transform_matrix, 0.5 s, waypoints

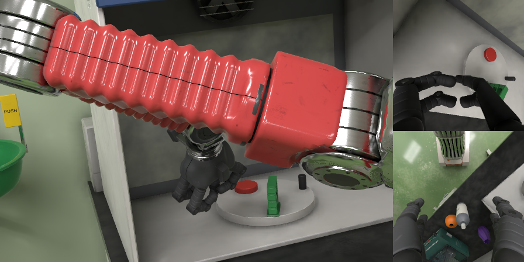R 466 68 276, 0 0 -100, 0 100 0, 126, tips 18 -74 147, 18 74 147, -18 74 147, -18 -74 147. L 327 581 73, 51 26 -82, 82 -43 37, 0, tips 0 0 147, 18 -11 108, -18 -11 109, -18 11 109. Camera -535 88 485, 83 49 -27, 48 -87 -10
right matrix: -1.000 0.000 -0.001 0.466 0.000 1.000 0.000 0.068 0.001 0.000 -1.000 0.276; gripper: 0.126; thumb: 0.018 -0.074 0.147; index: 0.018 0.074 0.147; middle: -0.018 0.074 0.147; ring: -0.018 -0.074 0.147
left matrix: 0.258 0.821 0.509 0.327 0.865 -0.430 0.256 0.581 0.430 0.374 -0.822 0.073; gripper: 0.000; thumb: 0.000 0.000 0.147; index: 0.018 -0.011 0.108; middle: -0.018 -0.011 0.109; ring: -0.018 0.011 0.109

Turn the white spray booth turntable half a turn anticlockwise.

right matrix: -1.000 0.000 -0.001 0.467 0.000 1.000 0.000 0.068 0.001 0.000 -1.000 0.276
left matrix: 0.156 0.819 0.552 0.347 0.887 -0.361 0.286 0.584 0.434 0.445 -0.784 0.067; thumb: 0.000 0.001 0.147; middle: -0.018 -0.011 0.108; ring: -0.018 0.011 0.108
